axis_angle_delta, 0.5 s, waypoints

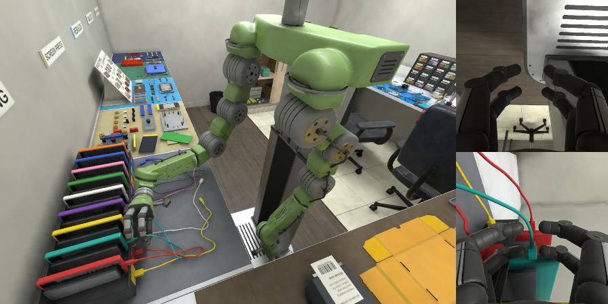R 543 204 928, 15 99 0, 0 0 100, 17, tips 18 -17 131, 18 16 130, -18 17 130, -18 -16 130. L 18 198 462, -27 0 -96, 0 -100 0, 30, tips 18 23 147, 18 -23 147, -18 -23 147, -18 23 147. Base. Camera 424 553 1495, -29 -72 -63, -94 34 4

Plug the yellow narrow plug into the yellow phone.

right position: 0.0 0.0 0.0; gripper: 2.0; thumb: 0.1 -0.1 0.0; index: 0.0 0.3 0.1; middle: 0.0 0.1 0.1; ring: 0.0 -0.2 0.0
left position: 0.0 0.0 0.0; rotation: -0.05 -1.00 0.00 0.1; gripper: 3.0; thumb: 0.0 0.0 -0.1; index: 0.0 0.0 0.0; middle: 0.0 0.0 0.0; ring: 0.0 0.0 0.1
base: 0.0 0.0 0.0
